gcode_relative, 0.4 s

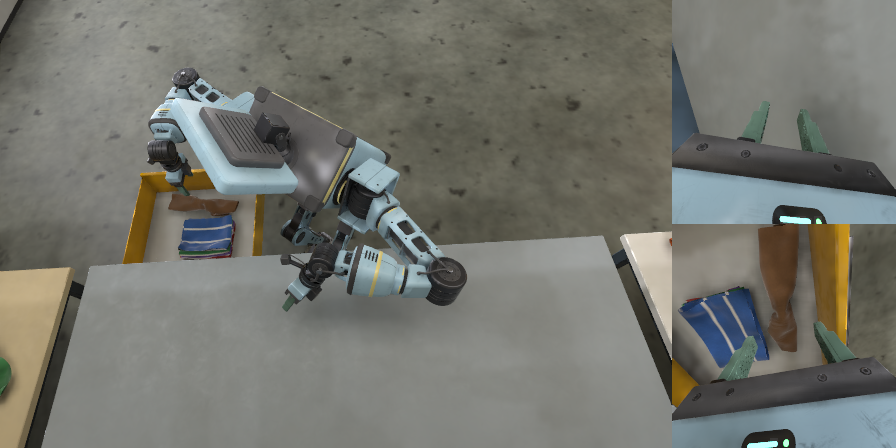R 296 -433 808, -1 1 -100, -80 -60 0, 80. L 447 233 940, 54 -24 -81, -83 0 -56, 40. Base. Camera 570 544 2000, -34 -30 -89, -58 81 -5

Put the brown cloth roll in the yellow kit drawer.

T1 G91 G1 X4.6 Y3.3 Z10.1 A0.0 B0.0 C0.0 S85.9
T2 G91 G1 X0.0 Y0.0 Z0.0 A0.0 B0.0 C0.0 S54.2
